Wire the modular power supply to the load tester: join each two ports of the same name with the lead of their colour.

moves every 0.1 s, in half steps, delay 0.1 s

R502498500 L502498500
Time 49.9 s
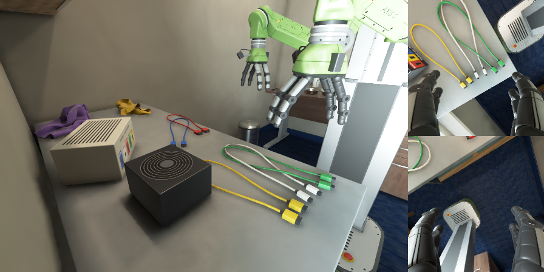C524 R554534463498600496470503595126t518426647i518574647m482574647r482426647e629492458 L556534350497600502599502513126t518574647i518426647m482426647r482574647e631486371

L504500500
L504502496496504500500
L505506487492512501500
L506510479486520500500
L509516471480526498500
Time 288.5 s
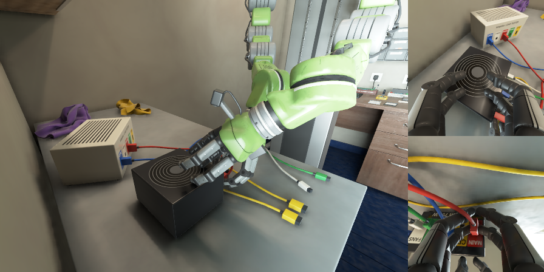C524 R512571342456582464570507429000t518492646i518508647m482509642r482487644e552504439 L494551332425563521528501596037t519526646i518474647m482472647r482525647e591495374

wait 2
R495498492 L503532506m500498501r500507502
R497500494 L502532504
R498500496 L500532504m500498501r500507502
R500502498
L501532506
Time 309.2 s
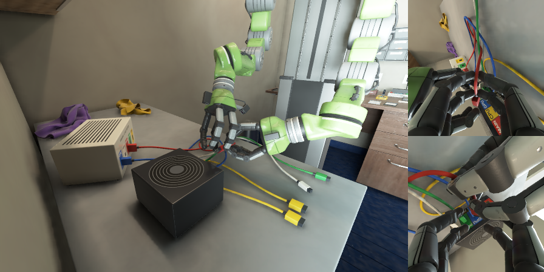C524 R506555359483580442542453423044t519470646i518530646m482524647r482477647e549507465 L518558366415540535524588458001t519508646i518492647m482491643r482510643e618520404

R506480515500498500500t500504500i500496500
R506466519500492504500
R504452516499480510500i500498500
R495458494500466518500
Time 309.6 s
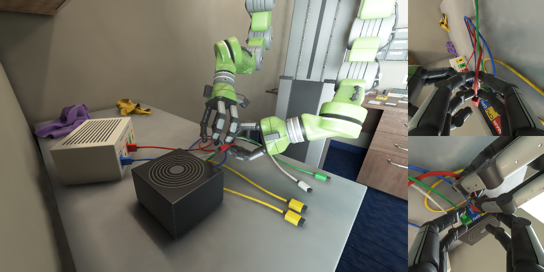C524 R507550362484580441547454425037t519474647i518527647m482526647r482474647e550506468 L518558366415540535524588458001t519508646i518492647m482491643r482510643e618520404

R485476459501454524500
R477492434499446530500 L502500500496498496500
R474498424498444532500 L504502496489494493500
R474498426496444533500 L505502493481490488500
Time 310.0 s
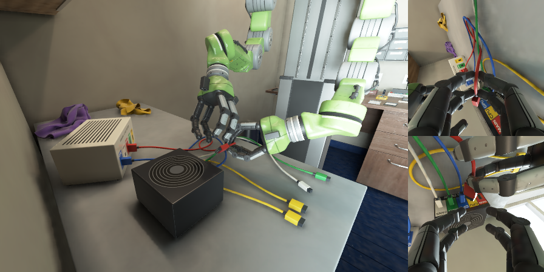C524 R503546352491577437577466447036t519474647i518526647m482526647r482474647e546505462 L518559366416542533526586456001t519508646i518492647m482491643r482510643e618520404

R476496428494446533500 L507502493470488483500
R479496434494450533500 L509504493463486478500
R479498440493454531500 L509504491459484474500
R482506450493462527500 L509504489457484471500
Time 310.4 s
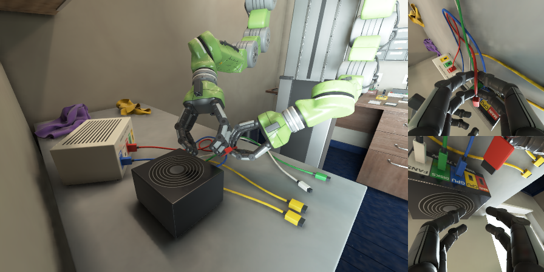C524 R498545337499573432597485482036t519474647i518526647m482526647r482474647e538502448 L520560364421559515542570442001t519508646i518491647m482491643r482510643e622520410

R486516463492470523500 L509506487456484469500
R492522479496480515500 L508506485456484467500
R497522492497490508500 L509508487458486466500
R502520500 L507508487460488466500
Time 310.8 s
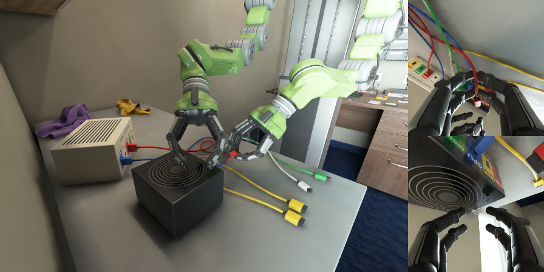C524 R496549329503571429600499502036t519474647i518526647m482526647r482474647e533500441 L522562360436576485561538431002t519508646i518491647m482492643r482510643e624518414

R502520504 L506510485464488466500
R502518504500500500500 L498516482471490471500
R502526504 L490526479479492478500
R502530504t500499500 L486530479489494487500
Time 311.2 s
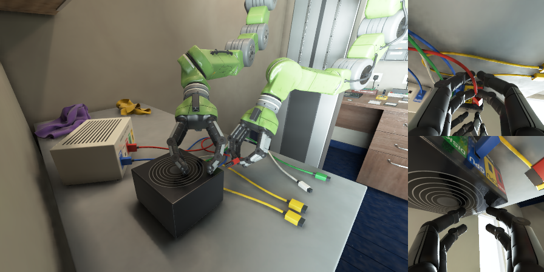C524 R496551329502570428600500503036t519475646i518526646m482526647r482474647e533501441 L522566355456581462572506430002t519508646i518491647m482492643r482510643e620518413

R502530504 L486526483493498493500
L489518489
R502530504
L500502496
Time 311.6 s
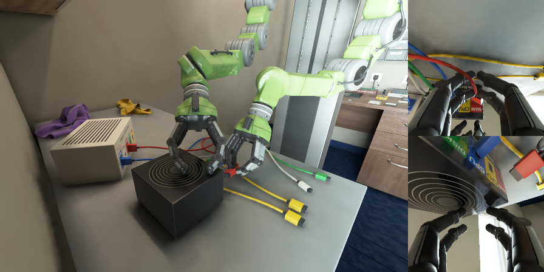C524 R496551329502569428600500503036t518475646i518527646m482526647r482474647e532501440 L520570353461582458573500431002t519508646i518491647m482492643r482509643e614518411

Rt500498501
hold
Ri500498502
Rt500498502
Rt501497502 L498502496
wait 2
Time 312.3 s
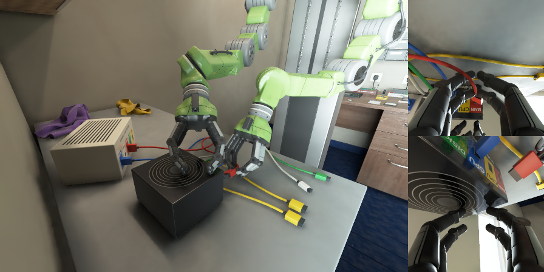C524 R496551329502569428600499503036t518475647i518526647m482526647r482474647e532501440 L520570352461582458573500431002t519508646i518491647m482492643r482509643e614518411

hold
R502514502504500500500 L507490507
R502498504506502495500 L516476520502506496500
R503476512508506485500t501497500 L522464538501518492500
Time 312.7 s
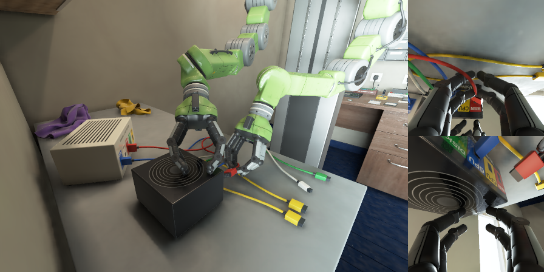C524 R496551329503571429600499503035t518474647i518525647m482526647r482474647e532500440 L521569353461582458573500431002t519508646i518491647m482492643r482509643e615518411

R509460523511510475500 L526458552501526488500
R512462535516514466500t500500499i500501499 L526460553501528488500
R515482545522516459500t500502499 L523466548501528488500
R515494547525518457500 L516476534501522490500m500516491
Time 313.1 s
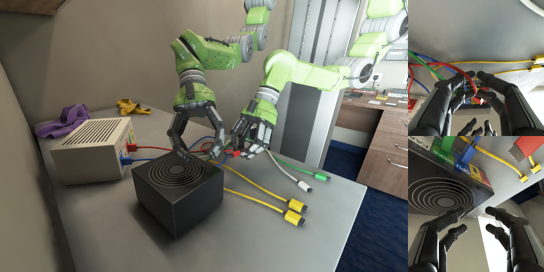C524 R497546334512576436598479493037t519472647i518525647m482526647r482474647e531497441 L526562363460585466559495419002t519508646i518491647m482492643r482510643e621516414

R515500545527520457500 L511486523501514494500
R513500545530520459500 L505494511502506496500
R515500545530520461500 L502498504502502498500
R515498545532522464500
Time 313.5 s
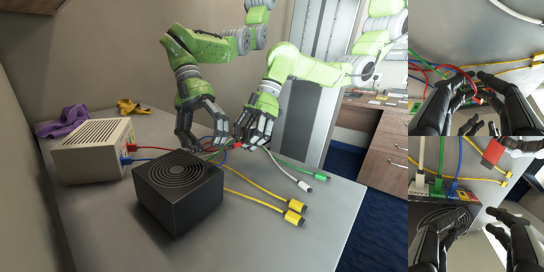C524 R501546344527581449585455473036t519473646i518526647m482526647r482474647e528491440 L527559367461587470551493414001t519508646i518491647m482492643r482509643e623515415

R515498547534522464500e481474488
R517498546537522466500e478480486
R517500544537520468500e480484486
R515500541535518472500e482492486 Le498500498
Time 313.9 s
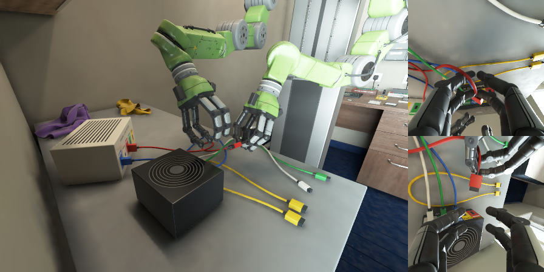C524 R504546354540584464566446448036t519473646i518526647m482526647r482474647e525486439 L528559367461587470551493414002t519508646i518491647m482492643r482509643e623515415

R512500537534518476500e485498488 Le498498498
R513504529528514481500e487498487 Le498496498
R514506521523512485500e489492487
R513512511517508490500e493496487 Le498496500
